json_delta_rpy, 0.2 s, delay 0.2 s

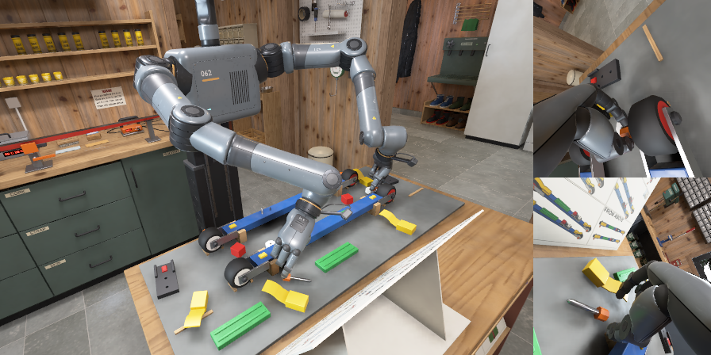R 580 -136 62, -25 -25 -93, 46 -88 11, 24, tips 17 19 124, 26 74 125, 6 44 75, -13 40 66. L 474 370 53, -21 -36 -91, 36 -89 27, 5, tips 17 -32 124, 25 -62 125, 6 -45 64, -14 -43 57. Base. Camera 1001 -462 576, -74 50 -45, 59 81 -6

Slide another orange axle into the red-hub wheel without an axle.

{"left": {"position": {"x": 0.9, "y": 0.2, "z": 0.3}, "grip": 0.00, "middle": {"middle_x": 0.0, "middle_y": 0.0, "middle_z": 1.1}}}
